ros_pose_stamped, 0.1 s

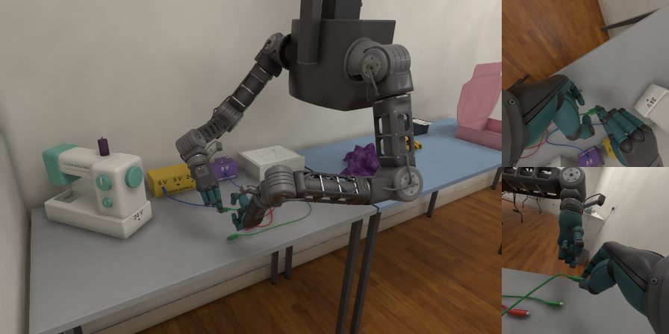R 473 88 925, -19 28 -94, 30 93 21, 0, tips 15 39 124, 17 55 125, 6 45 63, -10 43 56. L 449 122 936, 13 -97 -19, -6 -20 98, 13, tips 17 -27 106, 18 -67 108, 6 -44 74, -10 -40 66. Base. Camera 841 881 1443, -47 -78 -40, -86 51 1
right_pose: {position: {x: 0.4725, y: 0.0885, z: 0.9255}, orientation: {x: -0.141, y: -0.975, z: -0.125, w: 0.113}}
right_gripper: {position: 0.0000}
right_thumb: {thumb_x: 0.0146, thumb_y: 0.0388, thumb_z: 0.1238}
right_index: {index_x: 0.0165, index_y: 0.0552, index_z: 0.1251}
right_middle: {middle_x: 0.0063, middle_y: 0.0451, middle_z: 0.0628}
right_ring: {ring_x: -0.0101, ring_y: 0.0426, ring_z: 0.0561}
left_pose: {position: {x: 0.4488, y: 0.1224, z: 0.9357}, orientation: {x: 0.772, y: 0.018, z: 0.068, w: 0.631}}
left_gripper: {position: 0.0130}
left_thumb: {thumb_x: 0.0171, thumb_y: -0.0272, thumb_z: 0.1064}
left_index: {index_x: 0.0175, index_y: -0.0667, index_z: 0.1079}
left_middle: {middle_x: 0.0062, middle_y: -0.0437, middle_z: 0.0740}
left_ring: {ring_x: -0.0103, ring_y: -0.0402, ring_z: 0.0655}
base: {forward: 0.0000, left: 0.0000, turn_left: 0.000}

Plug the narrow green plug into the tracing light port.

right_pose: {position: {x: 0.4726, y: 0.0886, z: 0.9256}, orientation: {x: -0.141, y: -0.975, z: -0.125, w: 0.113}}
right_thumb: {thumb_x: 0.0214, thumb_y: 0.0650, thumb_z: 0.1116}
right_index: {index_x: 0.0211, index_y: 0.0291, index_z: 0.1115}
right_middle: {middle_x: 0.0063, middle_y: 0.0450, middle_z: 0.0634}
right_ring: {ring_x: -0.0101, ring_y: 0.0427, ring_z: 0.0561}
left_pose: {position: {x: 0.4487, y: 0.1226, z: 0.9357}, orientation: {x: 0.773, y: 0.018, z: 0.068, w: 0.631}}
left_gripper: {position: 0.0133}
left_thumb: {thumb_x: 0.0170, thumb_y: -0.0269, thumb_z: 0.1062}
left_index: {index_x: 0.0175, index_y: -0.0666, index_z: 0.1078}
left_middle: {middle_x: 0.0062, middle_y: -0.0437, middle_z: 0.0734}
left_ring: {ring_x: -0.0103, ring_y: -0.0402, ring_z: 0.0656}
base: {forward: -0.0001, left: 0.0000, turn_left: 0.000}
